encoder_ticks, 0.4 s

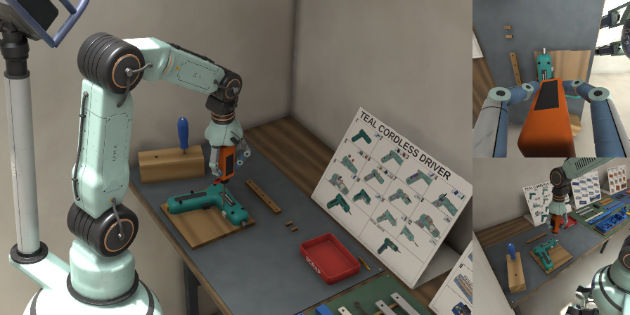R joints 5 -3 120 1 52 -134, 358 -31 201, 4 0 -100, -62 78 -2, 42, tips 0 -29 146, 25 13 146, -23 17 145. Torso joints 256. Base. Camera -714 -932 1263, 63 50 -59, 63 -78 0
2106,2018,3409,2064,2642,518,42,0,-29,146,25,13,146,-23,17,145,256,0,0,2048

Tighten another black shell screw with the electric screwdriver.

1958,1966,3460,2033,2649,763,27,0,-3,134,-7,-6,124,8,-3,124,256,0,0,2048
